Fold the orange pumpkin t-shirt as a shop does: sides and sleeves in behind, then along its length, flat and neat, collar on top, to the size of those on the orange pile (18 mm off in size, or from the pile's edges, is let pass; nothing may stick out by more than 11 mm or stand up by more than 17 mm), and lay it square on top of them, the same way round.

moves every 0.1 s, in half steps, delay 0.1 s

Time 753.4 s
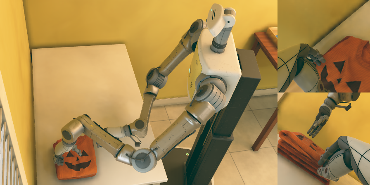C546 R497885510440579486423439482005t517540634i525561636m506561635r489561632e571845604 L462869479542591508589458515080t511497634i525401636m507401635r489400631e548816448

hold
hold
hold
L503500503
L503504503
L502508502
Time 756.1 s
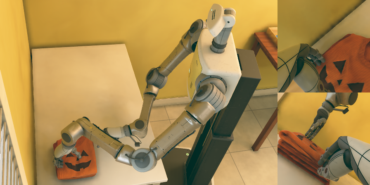C546 R497885510440579486423439482005t517540634i525561636m506561635r489561632e571845604 L462873478542591507589458515081t511497634i525401635m507401635r489400631e548817448

L505456497502498500500
L507458494502496498500
L511460493501496496500
L515460493501498494500
L516462488501498496500
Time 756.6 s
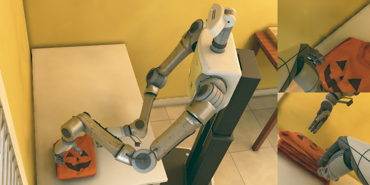C546 R497885510440579486423439482005t517540634i525561636m506561635r489561632e571845604 L463862477543590509588456517081t511497634i525401635m507401635r489400631e547813445

L516468488501498496500
L514476491
L511480495500498498500
L508488498
L504494501
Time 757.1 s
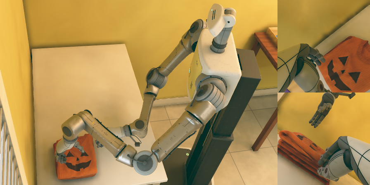C546 R497885510440579486423439482005t517540634i525561636m506561635r489561632e571845604 L467855474545589510587454518081t511497634i525401635m507401635r489400631e548811442

hold
L502498502
R505496503 L506496501t500501500i500499501m500498500r500498500
R514488509 L521484495498500502500t499505500i500495501m500495500r500495501
R524478515 L537472492497500507500t499508500i500492500m500492500r500492500
R529472518 L547464489498500509500t498510499i500492500m500490500r500491500
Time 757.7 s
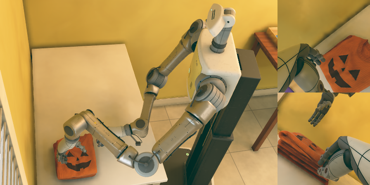C546 R499884511440579486423439482005t517540634i525561636m506561635r489561632e572845605 L469853473544589509587455519087t510501634i525397636m507397635r489397631e549811440

R529472518 L548464487498500509500t499508499i500492499m500491500r500492500
R529474518500502502500 L548464487498500509500r500494500
R526476517 L544468488497498507500m500498500
R517484511 L527480494
L510492500500500500500
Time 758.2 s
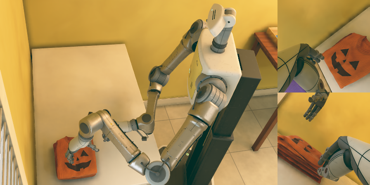C546 R506877515440579487423438483005t517540634i525561636m506561635r489561632e575848611 L481844470537593508591463520104t509510633i525388635m507387635r489387631e560812430

hold
hold
R504490509500500498500t500498500i500501499m500502500r500502500 L508496498
R506480517501500494500t499495500i500505500m500505501r500505500 L518492496499500504500
R506470525502500491500t499492500i500508500m500509501r500508500e493496524 L525490494499500506500
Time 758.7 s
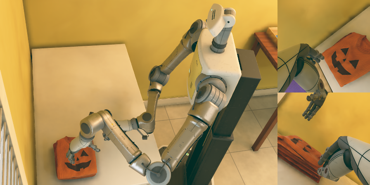C546 R506876516441579487423439483006t517539634i525561635m506562635r489562632e576848612 L481844469537593508590462520104t509510633i525388635m507387635r489387631e561812429

R507464531502500491500t498490500i500511500m500510500r500510500e490494527 L529488491499500506500
R506462536502500491500t498489500i500511500m500511500r500510500 L530490489499500506500
R506460536502500489500t498489500i500511500m500511500r500511500 L530488489497500507500
R506460536502500489500t498489500i500511500m500511500r500511500 L531488491497500507500
R508460535504500489500t498489500i500511500m500511500r500511500 L531488491499500506500
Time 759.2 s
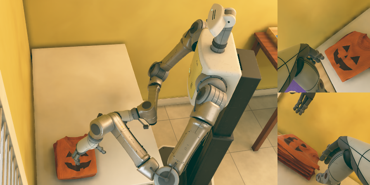C546 R508867524448585488417447482037t514524634i525578636m506578636r488578632e575847620 L488842466530595506593469521104t509510633i525388635m507387635r489387631e569812424

R506462536504502489500t498489500i500511500m500511500r500511500 L530488489499500506500
R506460534502500489500t498489499i500511500m500511500r500511500e488490519 L530488489497500507500e530492479
R506460536502500489500t498489499i500511500m500511500r500511500e486488522 L532490489497500507500
R507460537504500489500t498489500i500511500m500511500r500511500e486490520 L532488489499500506500
R508462535504502489500t498489500i500511500m500511500r500511500e487492515 L531488491499500506500
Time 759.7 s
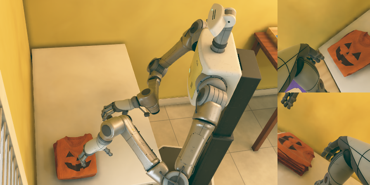C546 R509857533457590490412456480072t511507634i525595636m507595636r488596632e573845626 L496839463524597505595475521104t509510633i525388635m507387635r489387631e578811419

R506462536502502491500t498489500i500511500m500511500r500511500 L531490491497500507500
R505464532502500491500t498489499i500510499m500511499r500511499 L528490489497500507500
R505468530502500491500t499492499i500505500m500509500r500509499 L527490492499500504500
R505474523503500493500i500504499m500505500 L519490496499500504500
R504480518503500495500 L516494496
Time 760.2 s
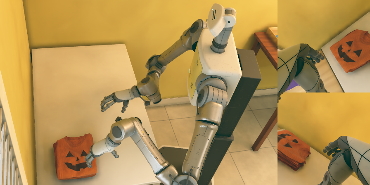C546 R511848541465593492409464480104t509491633i525611635m507612635r488612631e571843630 L502837460518598504596481521104t509510633i525388635m507387635r489387631e587811415

hold
R503496503i500501500 L504498501500500500500
hold
hold
hold
hold
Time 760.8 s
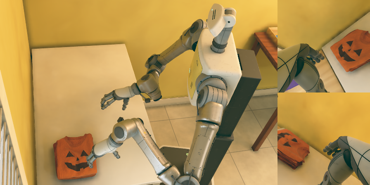C546 R511847543467594493408466479104t509490633i525612635m507613636r488613631e570843631 L504837459517598504596482521104t509510633i525388635m507387635r489387631e589810414

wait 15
L503508512
L505520521
L506536536
L506546544500500498500
L506552546
